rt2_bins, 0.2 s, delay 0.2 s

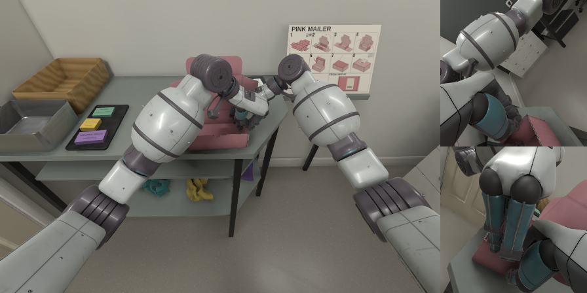R 820 -88 39, 2 13 -99, 2 99 13, 6, tips 21 42 153, 30 67 154, 6 70 153. L 764 -101 88, 34 -3 -94, -1 100 -4, 0, tips 20 -50 152, 30 -61 154, 6 -62 154. Base. Head 0 46. Camera 228 0 527, 70 0 -72, 0 -100 0

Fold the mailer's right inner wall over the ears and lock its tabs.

0 128 128 128 128 128 128 255 128 128 128 128 128 128 128 128 128 128 129 122 128 128 128 255 128 128 128 128 128 128 128 128 128 128 128 128 128 128
